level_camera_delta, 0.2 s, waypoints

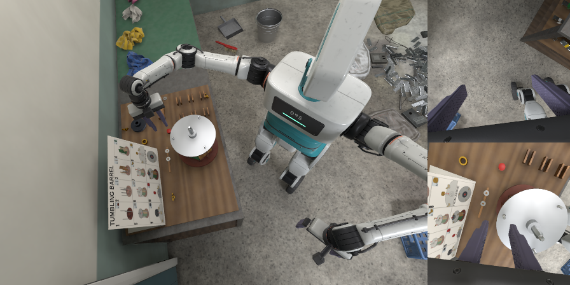R -321 847 461, 7 99 -8, 92 -3 40, 41. L 290 923 2, 0 100 0, -76 0 65, 128. Base. Camera 1163, -9 91 40, 100 10 0

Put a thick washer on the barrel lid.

R458524495495473501503 L500500500500500500500 B500500500
